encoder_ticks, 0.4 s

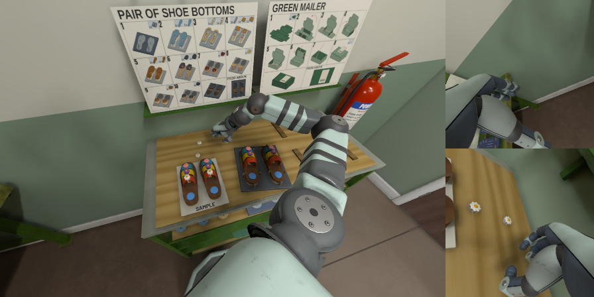R joints 89 80 98 111 61 9 -75, 485 -362 951, 1 -1 -100, 97 22 1, 18, tips 14 18 91, 14 61 92, 5 37 62, -9 34 55. L joints 157 -10 -54 118 -51 -13 -13, 449 356 1106, 0 0 -100, -100 0 0, 81, tips 13 10 103, 18 -89 104, 3 -89 105, -11 -90 102. Torso joints 724. Base. Head -41 49. Camera 112 -53 1454, 49 -43 -76, -66 -75 0
3058,2963,3168,3307,2741,2148,1193,18,14,18,91,14,61,92,5,37,62,-9,34,55,3836,1935,1431,3391,1471,1895,1897,81,13,10,103,18,-89,104,3,-89,105,-11,-90,102,724,0,0,2048,1579,2608

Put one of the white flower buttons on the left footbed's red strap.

3019,2723,3167,3130,2747,2301,1321,19,14,18,91,14,61,92,5,37,63,-9,34,55,3842,1936,1433,3393,1475,1892,1895,81,13,10,103,18,-89,104,3,-89,105,-11,-90,102,723,0,0,2048,1579,2608
